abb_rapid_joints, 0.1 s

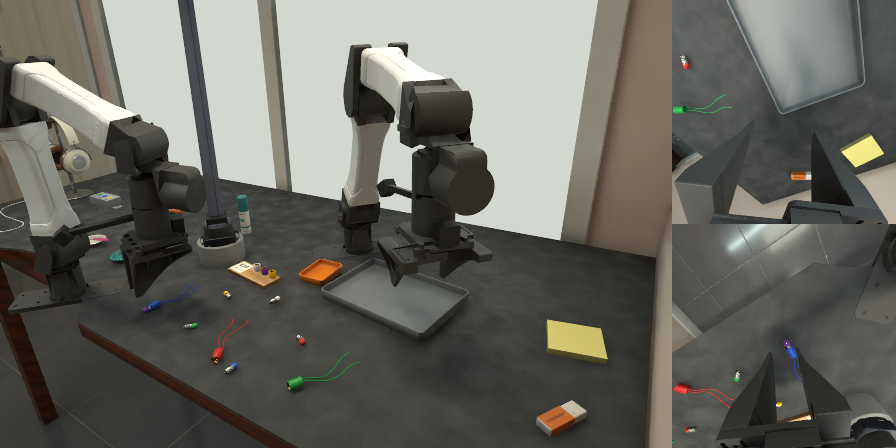R joints 59 -4 122 65 90 -55, 197 -144 61, -4 -6 -100, -92 -39 6, 31. L joints 1 23 78 77 90 0, 397 294 110, 2 0 -100, 1 100 0, 75. Camera 947 42 444, -90 21 -38, 25 97 -5
T_ROB_R: MoveAbsJ [58.7,-3.7,122.5,65.3,90.1,-54.5], vmax, fine, tool0;
T_ROB_R: g_MoveTo 30.6;
T_ROB_L: MoveAbsJ [0.9,23.4,78.5,77.0,90.0,0.5], vmax, fine, tool0;
T_ROB_L: g_MoveTo 75.0;

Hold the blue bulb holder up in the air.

T_ROB_R: MoveAbsJ [63.5,-6.2,127.2,63.5,90.4,-58.7], vmax, fine, tool0;
